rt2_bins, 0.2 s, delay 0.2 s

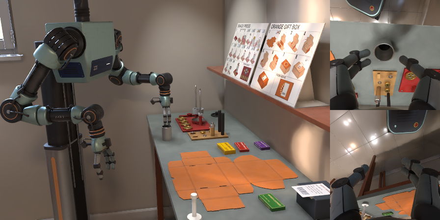R 215 -249 81, 14 0 -99, 0 100 0, 74, tips 0 -46 145, 12 45 147, -12 45 147. L 314 362 109, 0 0 -100, -36 93 0, 62, tips 0 40 139, 12 -39 140, -12 -39 140. Base. Camera 765 -1404 645, -24 94 -25, 97 24 -4

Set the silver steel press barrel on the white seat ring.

0 128 128 128 128 128 128 105 128 128 128 128 128 128 128 128 128 129 128 121 128 128 145 130 128 128 128 128 128 128 128 128 128 128 128 128
